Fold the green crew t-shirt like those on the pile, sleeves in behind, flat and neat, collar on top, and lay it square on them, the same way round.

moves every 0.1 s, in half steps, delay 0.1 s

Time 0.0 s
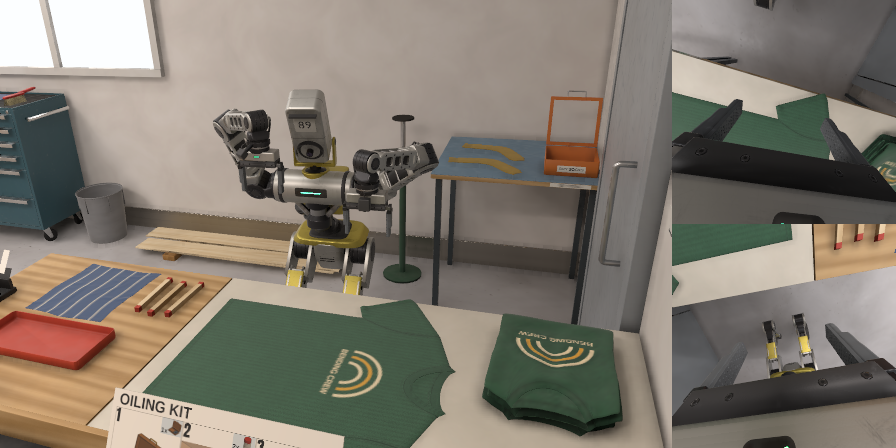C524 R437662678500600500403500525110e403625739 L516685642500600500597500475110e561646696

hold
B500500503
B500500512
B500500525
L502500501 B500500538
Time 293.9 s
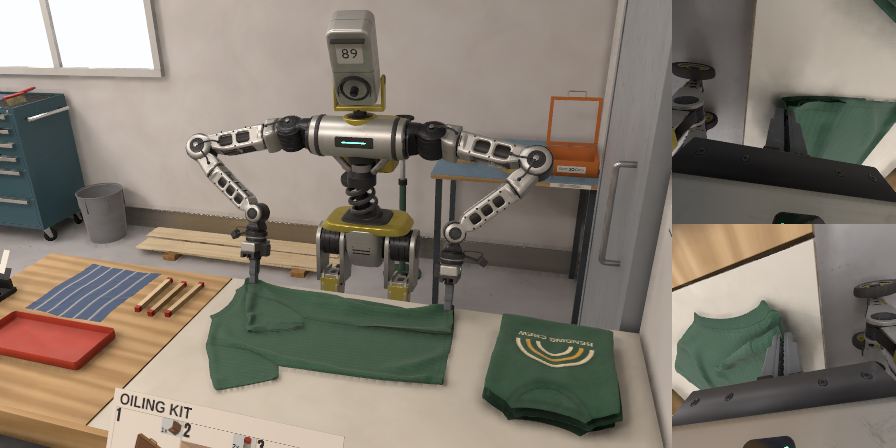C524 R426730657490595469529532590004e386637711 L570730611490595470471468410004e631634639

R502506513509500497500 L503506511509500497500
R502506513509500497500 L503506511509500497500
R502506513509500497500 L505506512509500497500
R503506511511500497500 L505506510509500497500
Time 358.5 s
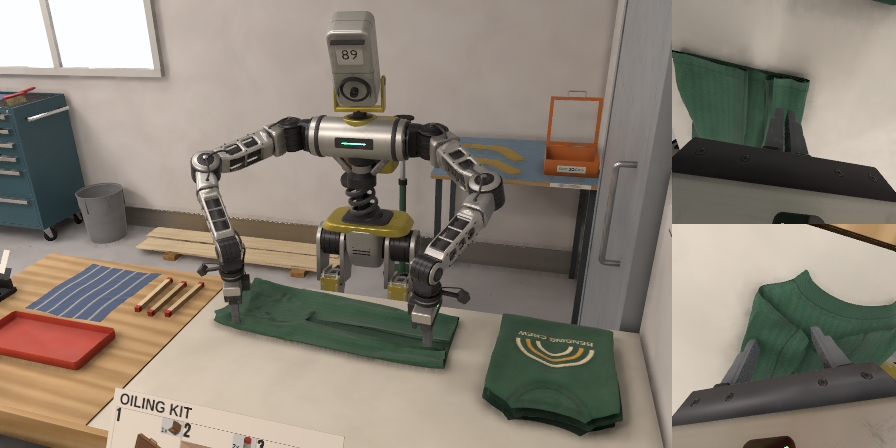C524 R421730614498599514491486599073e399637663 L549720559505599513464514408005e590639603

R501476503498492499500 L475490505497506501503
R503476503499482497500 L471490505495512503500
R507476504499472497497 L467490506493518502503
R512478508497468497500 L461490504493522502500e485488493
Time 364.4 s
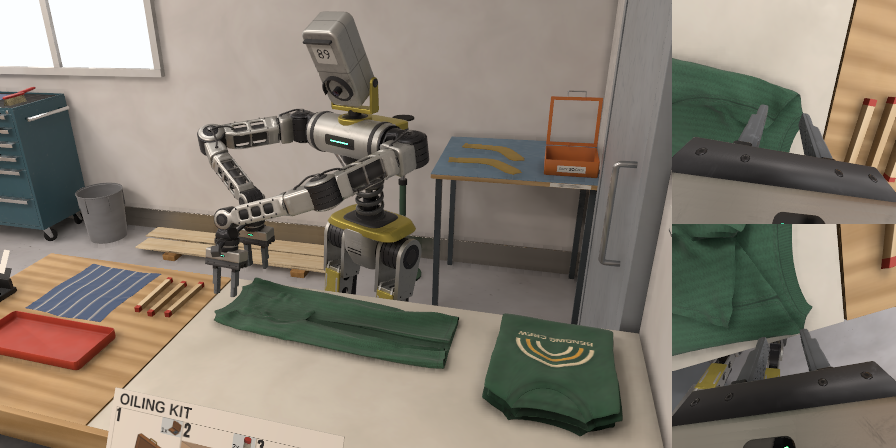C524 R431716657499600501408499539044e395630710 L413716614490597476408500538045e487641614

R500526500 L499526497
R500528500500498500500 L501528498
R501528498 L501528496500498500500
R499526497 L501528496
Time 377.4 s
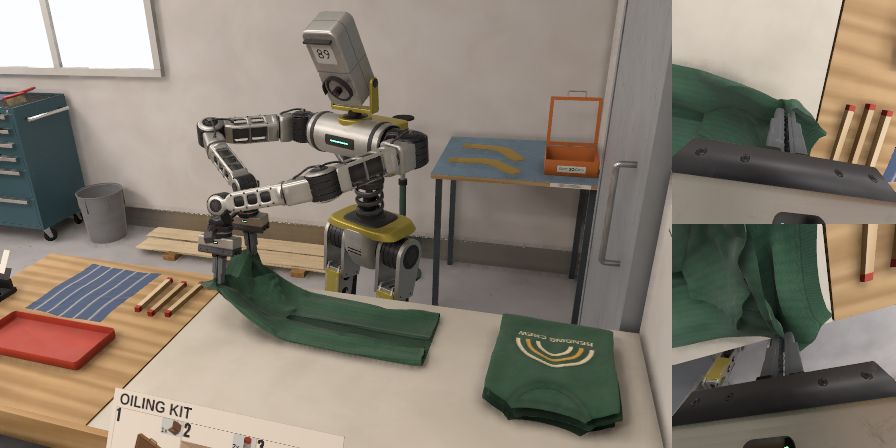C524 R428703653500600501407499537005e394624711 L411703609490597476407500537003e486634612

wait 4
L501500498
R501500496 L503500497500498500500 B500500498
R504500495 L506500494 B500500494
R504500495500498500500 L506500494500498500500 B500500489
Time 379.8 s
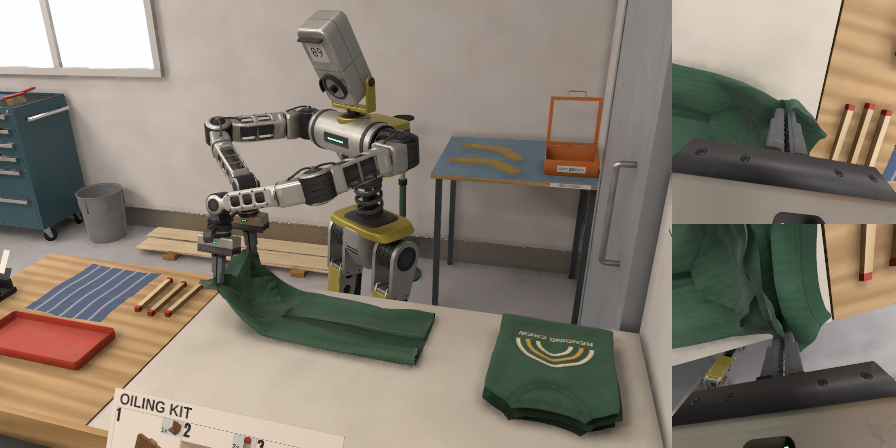C524 R428703653500600501407499537005e400624715 L411703609490597477407500537003e483632603

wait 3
R499502502 L497502501
R497504501 L497504501
R495510503 L495510503
R492518504 L492518504
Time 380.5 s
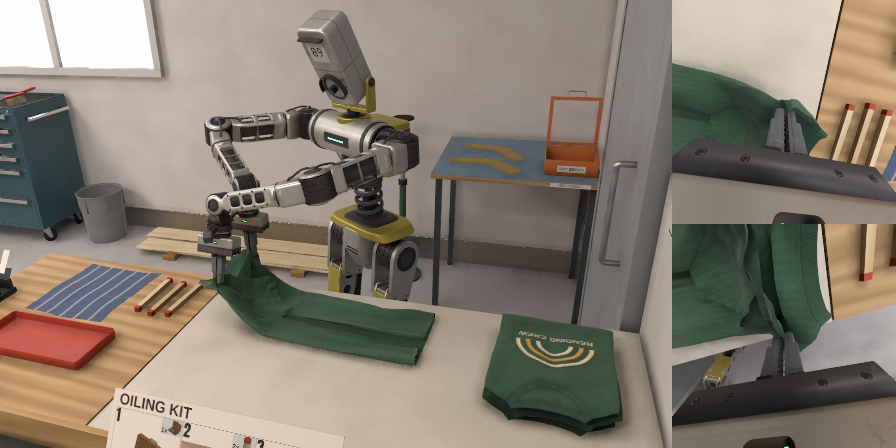C524 R428703653500600501407499537005e400624715 L411703610491597477407500537003e483632603

R492524506 L492524506
R490526505 L492528506
R492528506 L492528506
R494528506 L492528504
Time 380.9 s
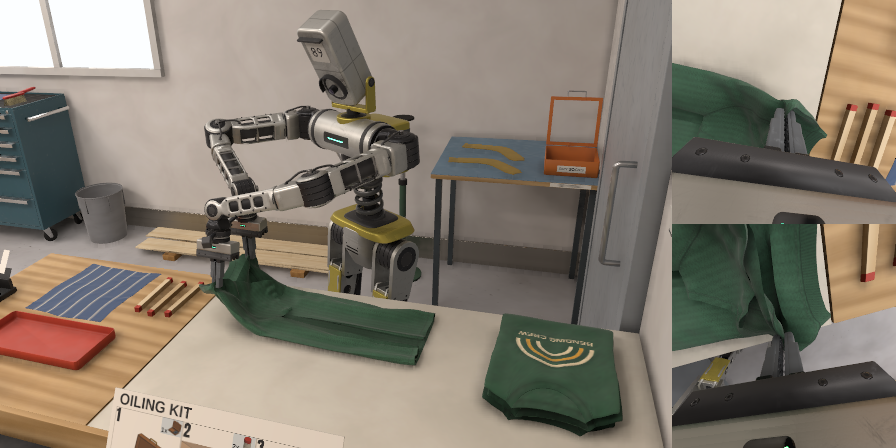C524 R426708654500600501407499537005e400627716 L409708611491597477407500537003e482635606

R494528504498500499500 L492528504497500501500
R495528503 L494530504
R497528503 L497528503
R499528502 L499526502
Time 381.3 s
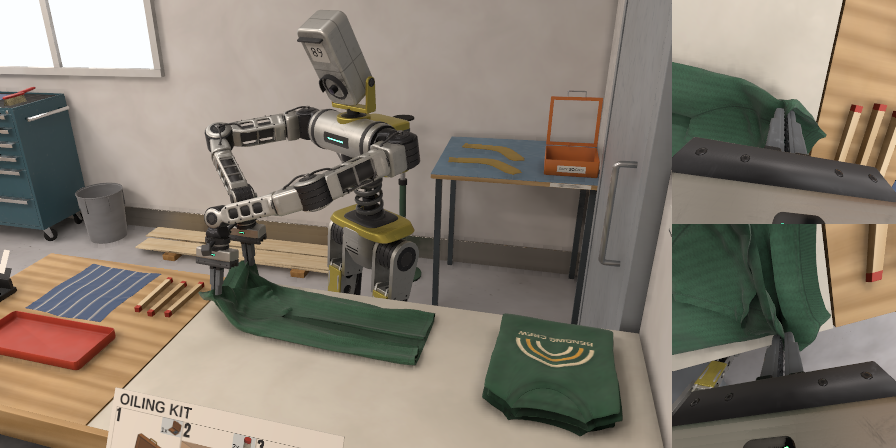C524 R425714655500600500407500537005e399630716 L408714612490597476407500537003e480639609

R501528503 L501528503
R499528502 L499528502
R499528502 L501528503
R501528503 L501528503
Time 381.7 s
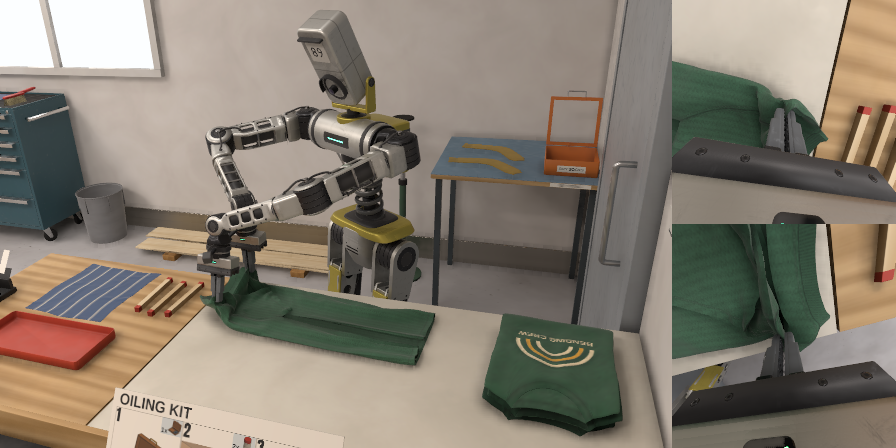C524 R425720656500600500407500537005e400634716 L408720612490597476407500537003e479643611

R501528503 L501528503
R502528501 L502528501
R504528501 L502528501
R504528501 L502528501
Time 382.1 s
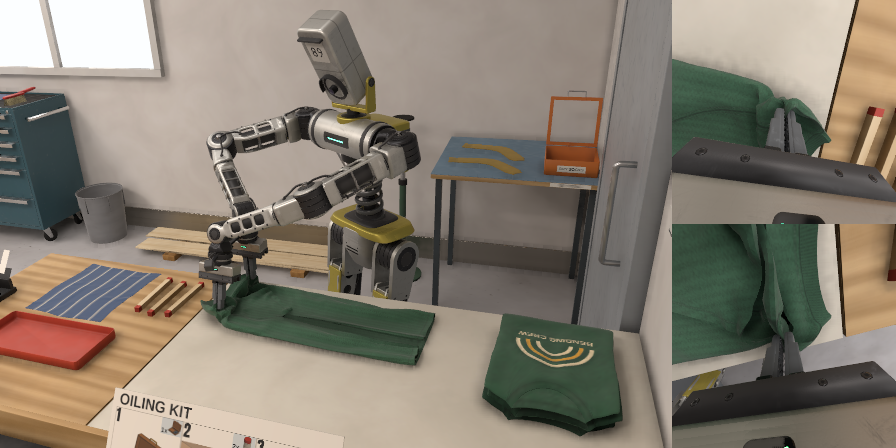C524 R425726656500600500407500537005e401637715 L408726612490597476407500537003e479646614

R504524501 L504524501
R503520499 L504520499
R503516499 L504516499
R502510501 L503512499
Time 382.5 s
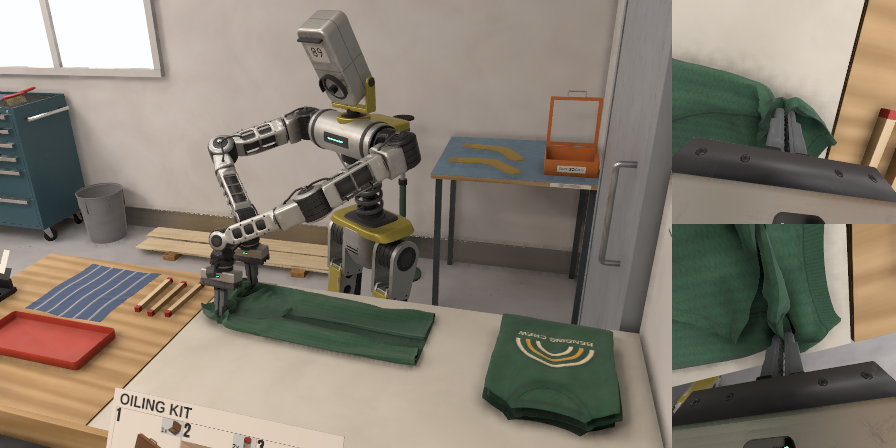C524 R426731656500600500407500537005e402640714 L409731613490597476407500537003e479649616

R500504500
hold
R500502500
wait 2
R498500499 L498498499
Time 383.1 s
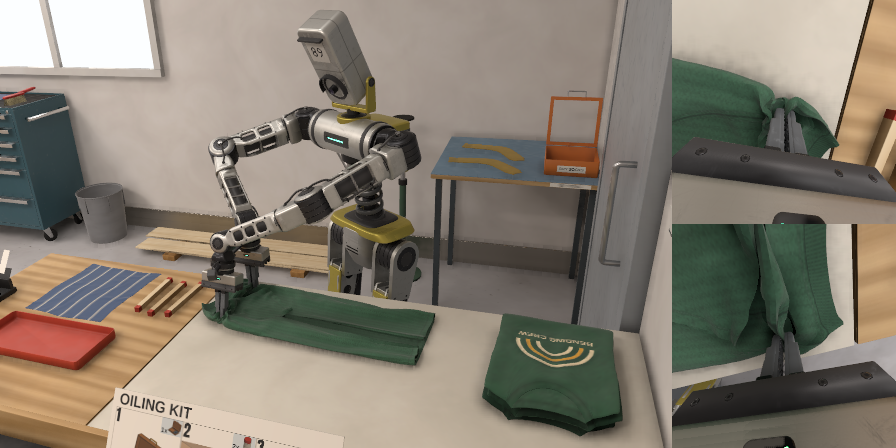C524 R426733656500600500407500537005e402641714 L409733613490597476407500537003e479650616

R497496501501500503500 L496496501502498501500
R495492503501500504500 L494492500503498503500
R494490504503498505500 L491490501503500505500
R490490505503500505500 L489490501503500505500
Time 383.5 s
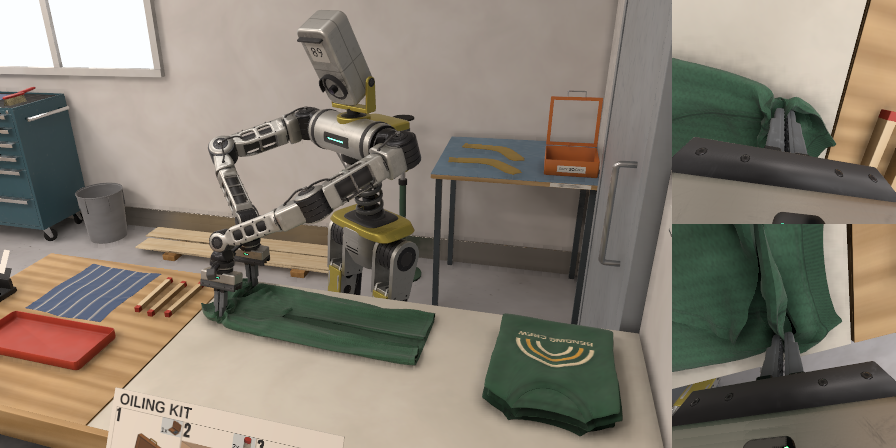C524 R425731657498600500407498537005e402640714 L408731612489597477407498537003e479650616

R490492505503500505500 L489492503503500505500
R489496507502500507500 L486496504502500507500
R487500508501500509500 L484498505501500509500
R485500508503500509500 L484500505501500509500
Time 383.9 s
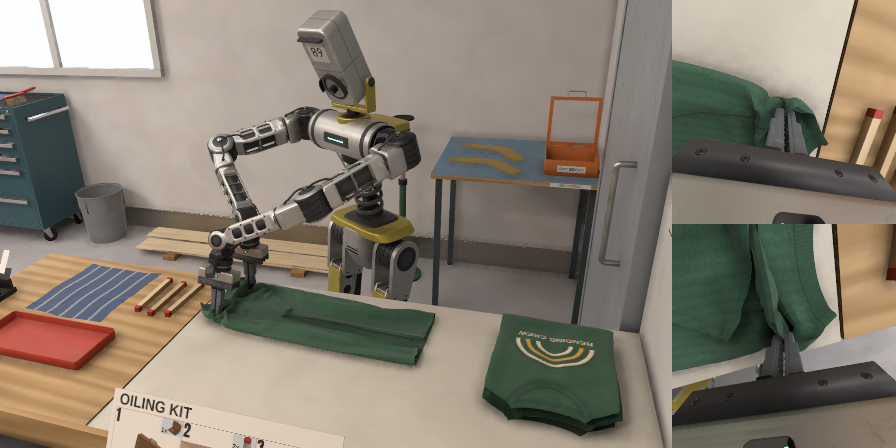C524 R423730658493600502407493537005e401639714 L405730613484596478407493536003e480649615

R482500509503500509500 L484500505501500509500
R482500509501498509500 L482502505503500509500
R484500510501500509500 L482500505503500509500
R485500508503500509500 L484500505502500507500
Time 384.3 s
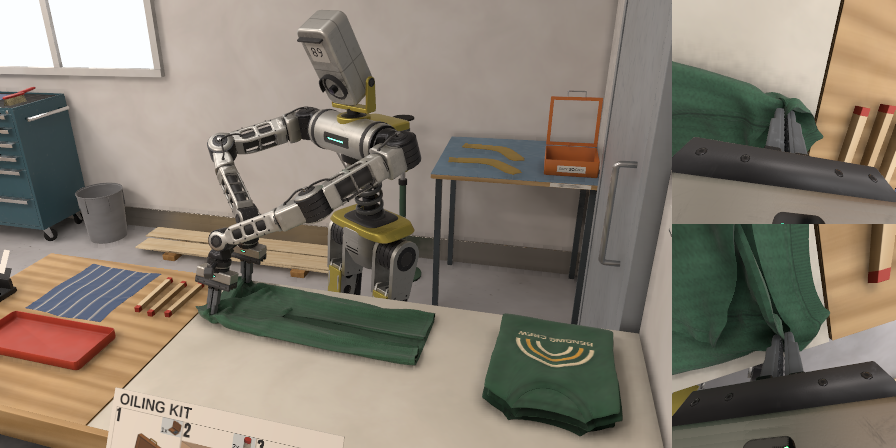C524 R420730660487599503408487536005e401638714 L401730614478596480408486536003e479649615

R488502505504500508500 L486502506502500507500
R490506505502500507500 L488506505502500507500
R491510503 L491510503502500507500
R493510502501500504500 L495510503
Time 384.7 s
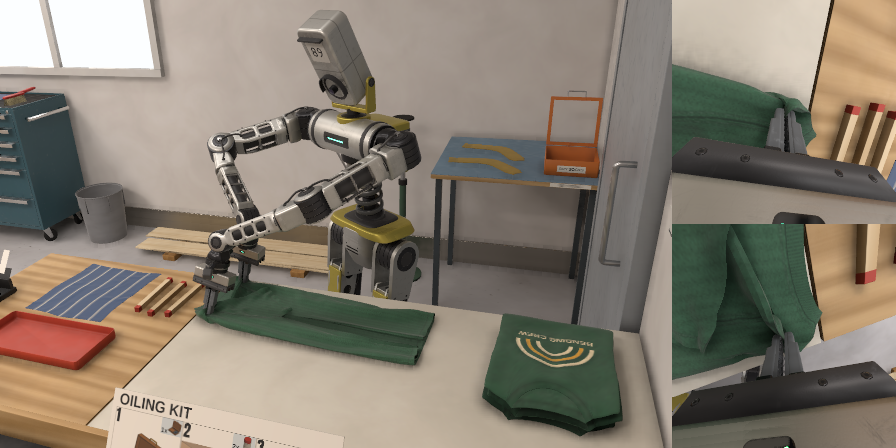C524 R417731661481598505409481536005e401638713 L399731615473595481409481536003e479650617

R497508501 L497508501501500503500
R499506502 L497504501
hold
hold
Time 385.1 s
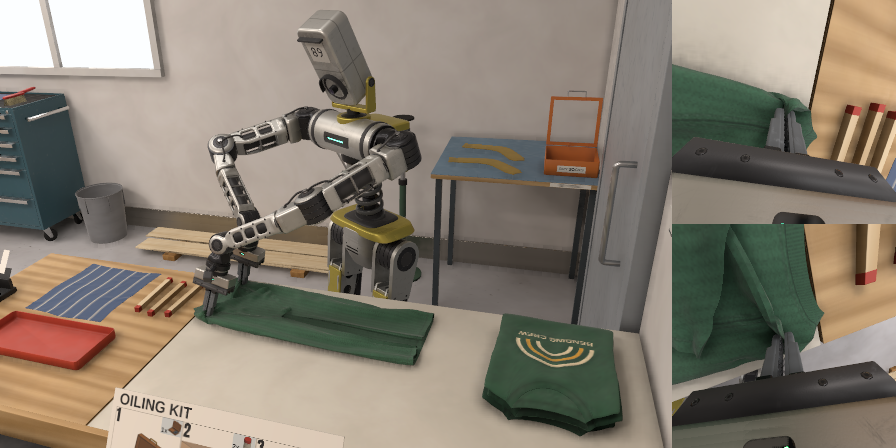C524 R416732661480598506409479536005e402639713 L398732615472594482409480536003e479652617

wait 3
R500502500 L500502500
R500504500 L501504498
L500504500
hold
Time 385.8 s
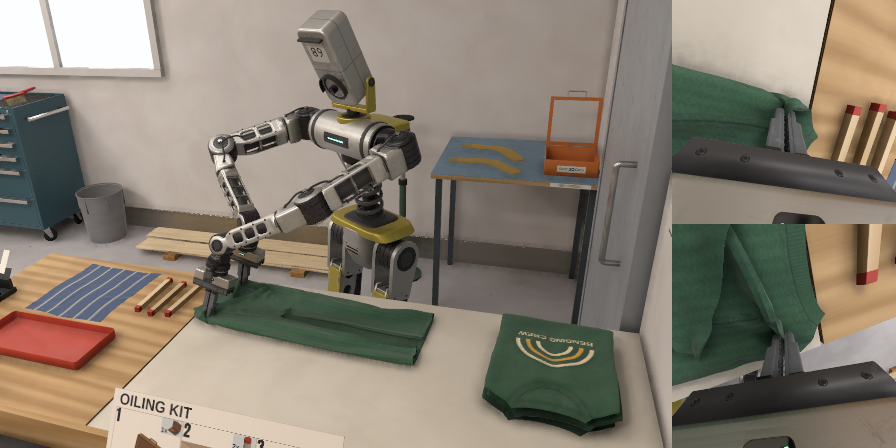C524 R416733661480598506409479536005e402639713 L398733615472594482409480536003e479652618

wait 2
L500502500
R500502500 L500504500
L500506500
R500504500 L500506500
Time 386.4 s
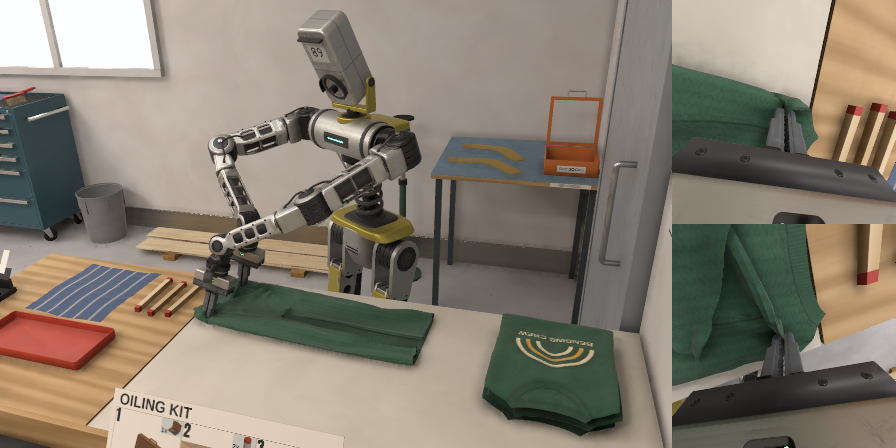C524 R416733661480598506409479536005e402639713 L398733615472594482409480536003e479652618

L500506500
L500508500
R501502498
L503506499
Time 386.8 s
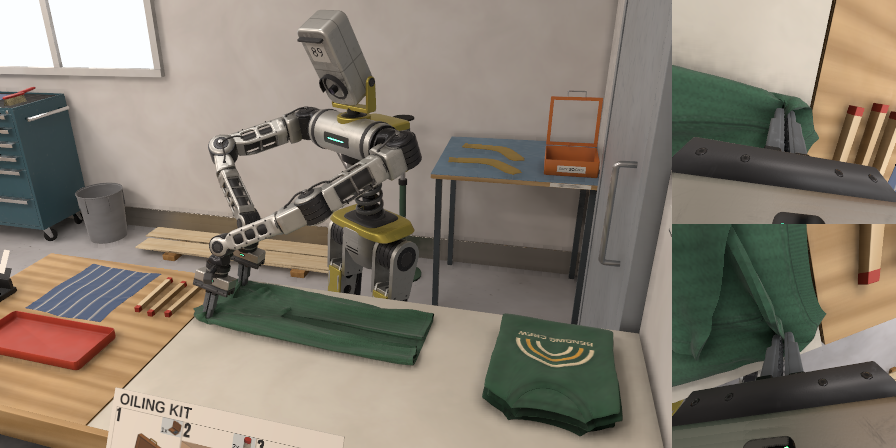C524 R417733661480598506409479536005e402639712 L398734615472594482409480536003e479653619

R505502497501500498500 L508506496499500497500
R508502494499500496500 L511506493497500495500
R513502492498500493500 L515506492498500493500
R518502491496500492500 L520506490499500491500
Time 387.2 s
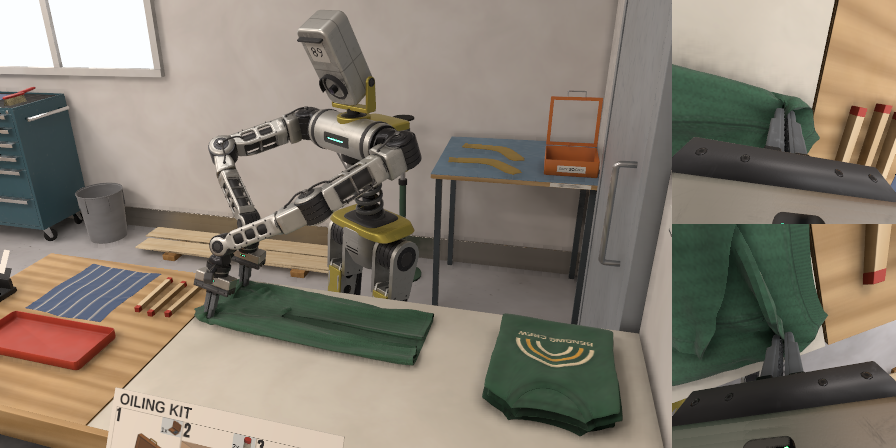C524 R418734661482598505409481536005e402640712 L399734615473595481409482536003e479652618

R520504490497500491500 L523506486497500491500
R522504490495500490500 L525506487495500490500
R523504488495500488500 L528506486495500488500
R523504488495500488500 L528506486495500488500
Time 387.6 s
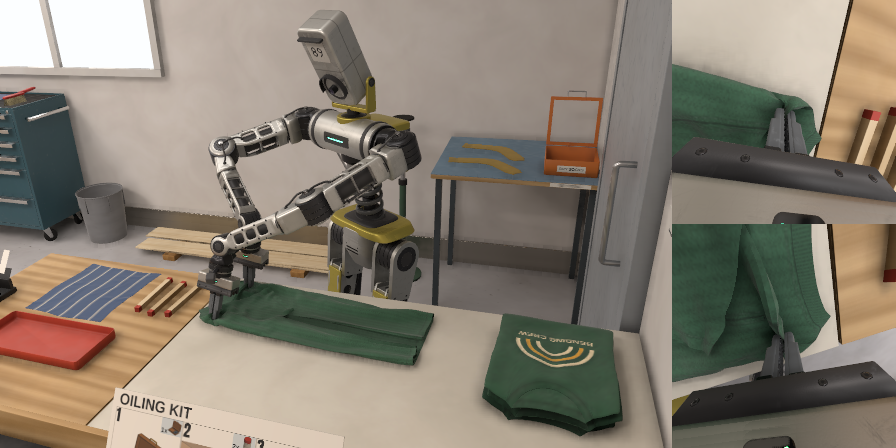C524 R422734658489599502408489537005e402641712 L403734613479596479408488537003e480652616

R523502486497500491500 L526506483495498488500
R523502486495500490500 L526504485495500488500
R525504487495500488500 L528506486496500486500
R523504488495500488500 L528506486496500486500
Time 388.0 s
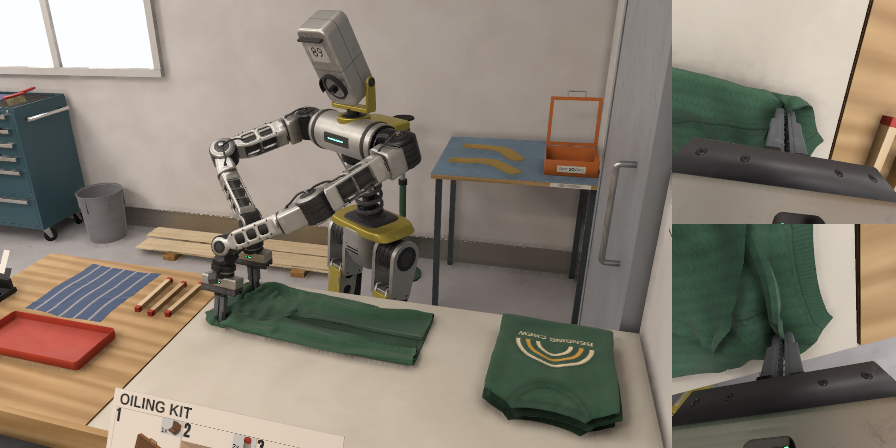C524 R427734656497600499407497537005e403642712 L409734610487596476407497537003e480651615

R523504488495500490500 L525504487495500488500
R522504490497500491500 L523504486495500490500
R520504492499500491500 L521504488497498491500
R515504492 L518504489
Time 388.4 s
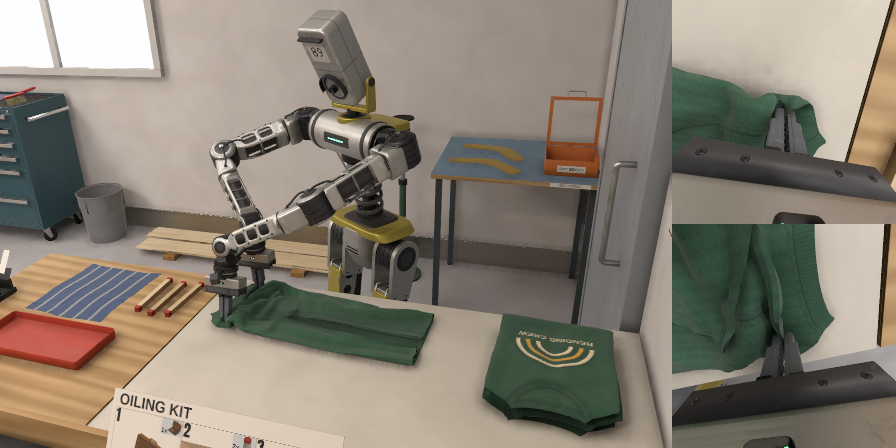C524 R432734653504600496407505537004e403644712 L413734608494596473407505537003e481651614

R512504495499500497500 L515504492499500497500
R509504497 L513504494
R509504497 L510504495
R512506495 L513504492
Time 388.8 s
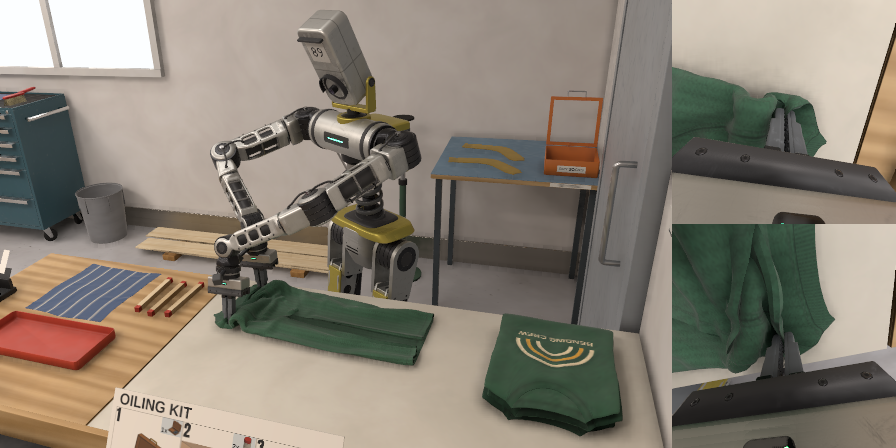C524 R434734652506600496407507537004e403644711 L416734607496596472407506537003e482650612

R514506496500498500510 L515504492499500497511
R514504496 L515504492
R514506496500500500514 L514504494500500500517
R512504495 L515502492
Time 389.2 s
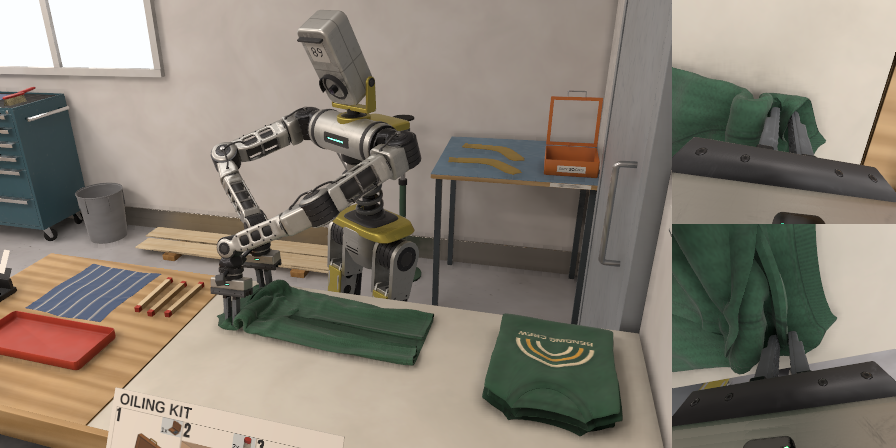C524 R437735651506600496407507536024e404645710 L418734606496596472407507537024e483650609

R511504497500500500510 L513504494501500498510
R511504497 L513504494
R509504497500500500511 L512504495500498500510
R507504498
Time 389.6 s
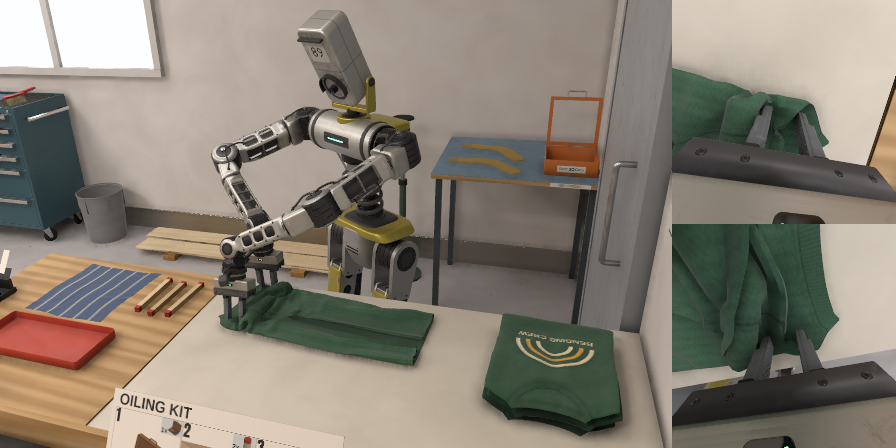C524 R439734650506600495407507537043e405645708 L420734605496596472407507537043e485649606

L503506497
hold
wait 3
L503506499499500497500
hold
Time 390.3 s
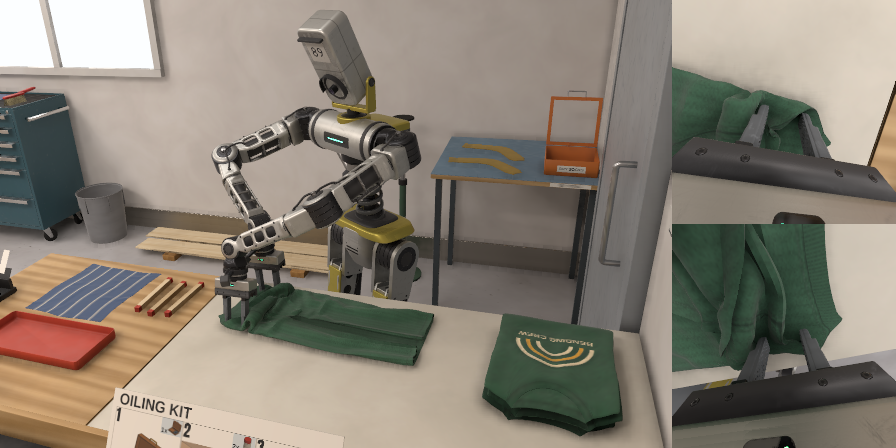C524 R439734650505600495407507537044e405645708 L421734605496596472407506536043e486649605

hold
R500504500502500501500 L503506497500500500500
R499502502503500503500 L503504497503500503500
R499502502504500508500 L501504498504500506500
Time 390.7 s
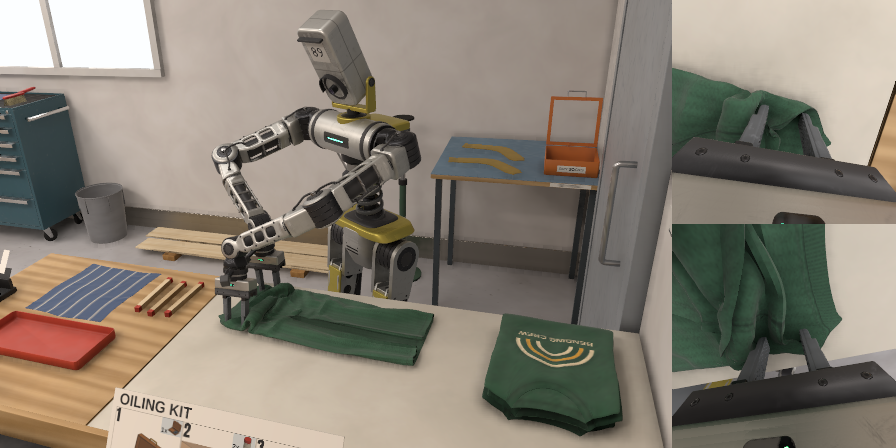C524 R439734650505600496407506537044e405645708 L421734605495596472407506537043e486649605

R495502503503500509500 L498504499504500508500
R492502504504500508509 L496504501502500507508
R490504505 L493504502
R488504505501500503513 L492506504499500502507
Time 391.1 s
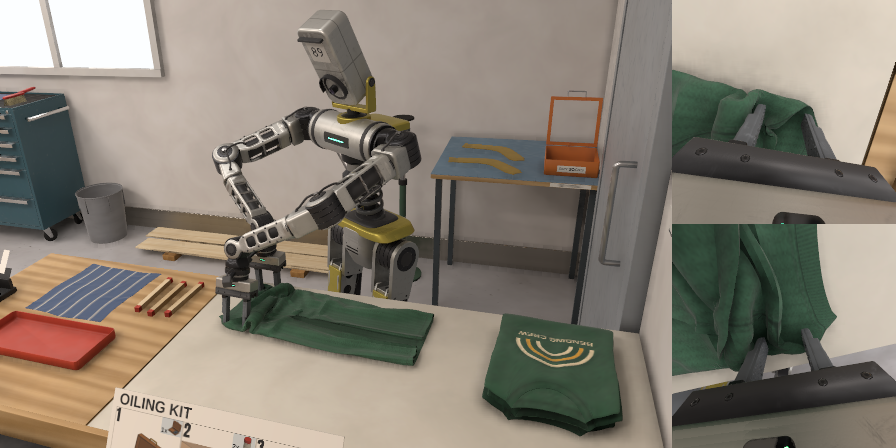C524 R439734651500600498407500537053e406645706 L420734605491596474407501537051e488649603

R488504505 L492506504
R488504505500500500509 L492506504502500501507
R488504505 L492506504
R488504505499500502508 L492506504500500500507
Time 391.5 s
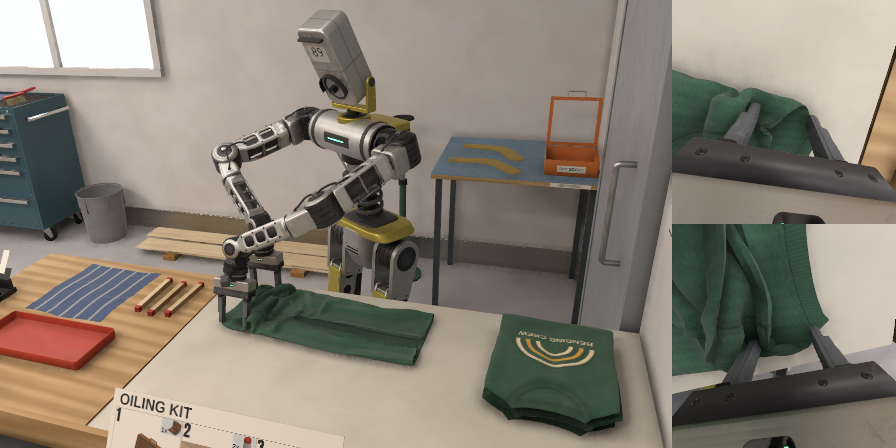C524 R437735651500600498407501537070e405644707 L419734605491596474407501537066e487649604

R488504505501500503500 L491506503
R488504505501500503509 L492506504502500501507
R486504506 L492506504
R486504506502500501508 L492506504501500503507
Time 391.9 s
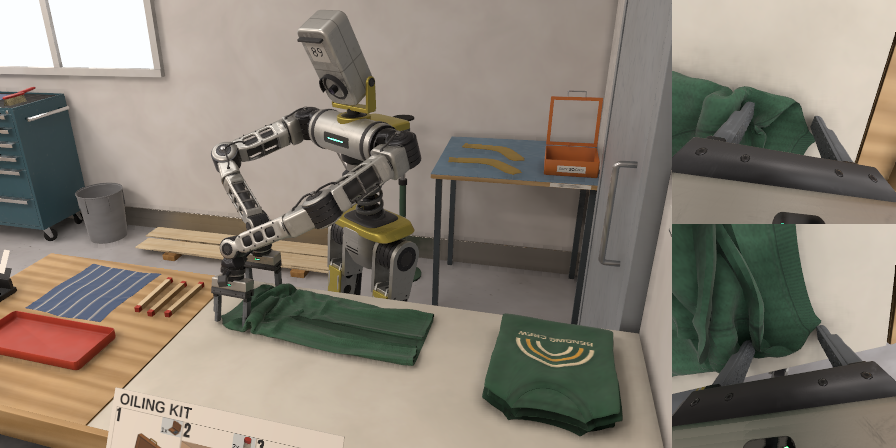C524 R435735652500600498407501537088e405644708 L417734606491596474407501537080e485649606

R486504506 L490506505
R489504503501500503508 L492506504500500500507
hold
hold
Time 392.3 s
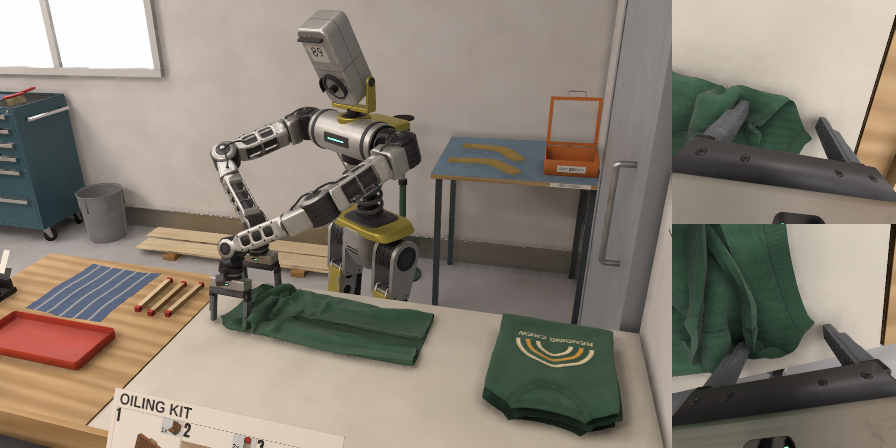C524 R433735653500600498407501537104e404644709 L416734606491596474407502537094e484650608

L499504502501500503500
hold
hold
hold
R496506501498500499500 L498508499501500498500
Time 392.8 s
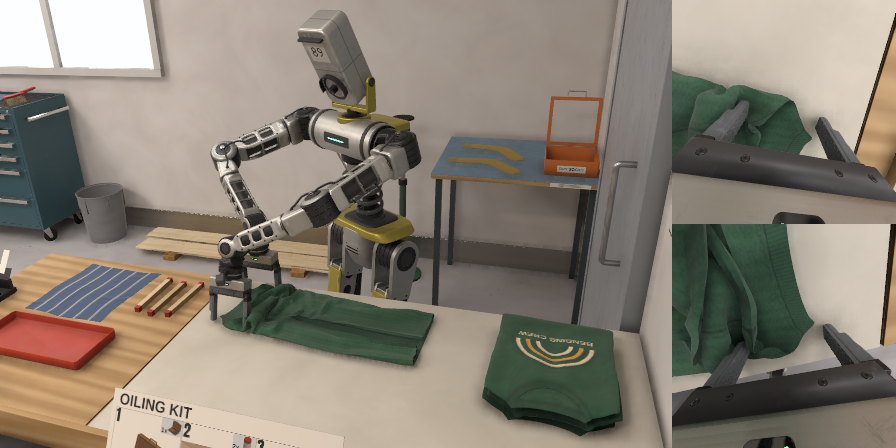C524 R433735653500600498407501537104e404644709 L416734607491596474407501537094e484650608

R496506501497500495500 L498508499499500496500
R497506501 L499508502497500495500
R497504501501500498492 L500506500499500497492
hold
